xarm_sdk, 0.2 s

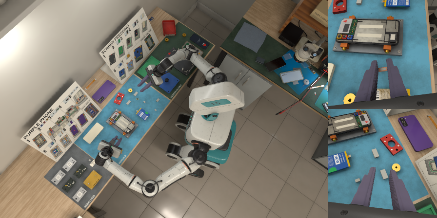R 500 -85 887, 44 43 -79, 70 -72 0, 29. L 522 262 822, -5 -63 -78, -100 8 0, 19. Base. Camera 273 526 2499, 3 -31 -95, -94 -32 8
right.set_servo_cartesian([500.0, -85.1, 887.3, -179.8, -38.0, 44.1])
right.set_gripper_position(196)
left.set_servo_cartesian([521.7, 261.6, 821.9, -180.0, -38.9, -94.4])
left.set_gripper_position(124)
base.move(0.0, 0.0, 0.0)

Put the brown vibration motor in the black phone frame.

right.set_servo_cartesian([499.9, -84.8, 887.5, -179.8, -38.0, 44.1])
left.set_servo_cartesian([519.8, 255.3, 845.7, -180.0, -38.9, -87.9])
left.set_gripper_position(64)
